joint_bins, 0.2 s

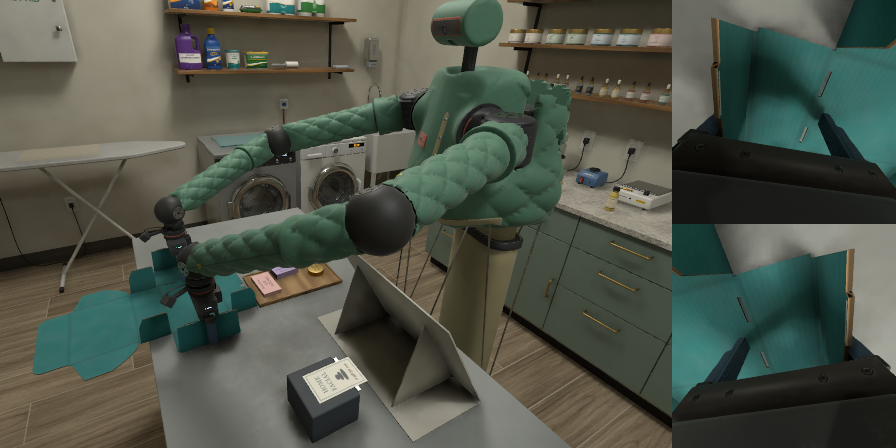R joints 75 23 -93 64 84 -75 27, 956 -105 19, -2 5 -100, 26 -96 -5, 102. L joints 87 35 -114 83 92 -61 63, 872 202 20, 1 -5 -100, 26 -96 5, 101. Torso joints 803. Base. Camera 782 1048 715, -26 -86 -44, -96 28 3

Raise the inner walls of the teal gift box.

131 129 130 133 128 124 131 233 131 129 130 131 129 124 130 231 128 128 128 128
